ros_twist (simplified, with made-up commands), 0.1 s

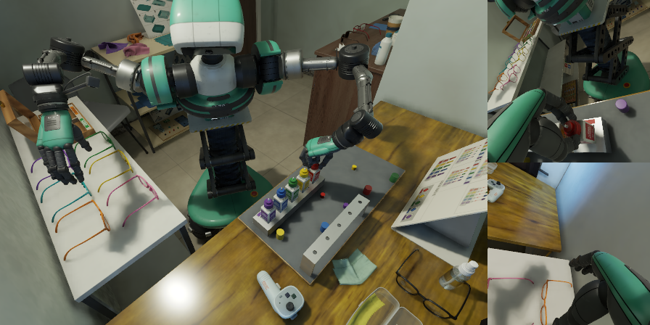R 443 -398 276, 0 0 -100, 100 0 0, 96, tips 15 -12 123, 21 106 124, 4 106 125, -13 107 122, -28 104 102. L 474 257 118, 1 0 -100, 60 80 1, 19, tips 15 -29 124, 24 -64 126, 6 -63 125, -10 -43 56, -22 -42 51. Base. Camera 987 -66 706, -70 12 -70, 22 97 -5

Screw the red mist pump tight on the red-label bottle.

right_twist: {linear: {x: 0.000, y: 0.000, z: 0.000}, angular: {x: 0.00, y: 0.00, z: 0.00}}
right_gripper: {position: 0.096}
right_thumb: {thumb_x: 0.000, thumb_y: 0.000, thumb_z: 0.000}
right_index: {index_x: 0.000, index_y: 0.000, index_z: 0.000}
right_middle: {middle_x: 0.000, middle_y: 0.000, middle_z: 0.000}
right_ring: {ring_x: 0.000, ring_y: 0.000, ring_z: 0.000}
right_little: {little_x: 0.000, little_y: 0.000, little_z: 0.000}
left_twist: {linear: {x: 0.003, y: -0.003, z: -0.005}, angular: {x: 0.00, y: 0.03, z: -1.00}}
left_gripper: {position: 0.004}
left_thumb: {thumb_x: 0.000, thumb_y: 0.000, thumb_z: 0.000}
left_index: {index_x: 0.000, index_y: 0.000, index_z: 0.000}
left_middle: {middle_x: 0.000, middle_y: 0.000, middle_z: 0.000}
left_ring: {ring_x: 0.000, ring_y: 0.000, ring_z: 0.000}
left_little: {little_x: 0.000, little_y: 0.000, little_z: 0.000}
cmd_vel: {linear: {x: 0.000, y: 0.000}, angular: {z: 0.00}}
